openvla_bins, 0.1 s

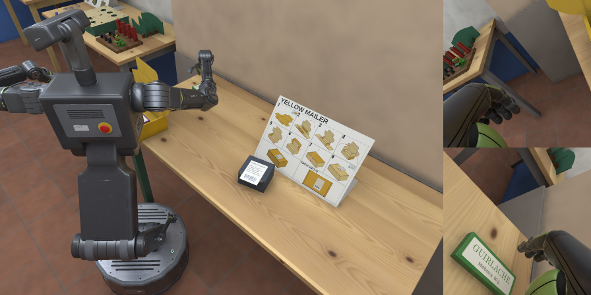R -94 -406 1764, 31 54 79, -56 -56 61, 96, tips 15 -12 123, 21 106 124, 4 106 125, -12 107 121, -27 103 103. L -748 -268 1512, 3 67 74, -43 68 -59, 69, tips 15 -5 124, 21 -89 125, 4 -89 125, -12 -89 122, -27 -91 109. Base. Camera 1808, 0 -72 -69

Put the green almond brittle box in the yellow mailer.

127 127 128 128 128 127 255 128 128 128 128 128 128 128 128 128 128 128 128 128 128 128 128 128 128 128 128 128 184 128 128 128 128 128 128 128 128 128 128 128 128 128 128 128 128 128 128
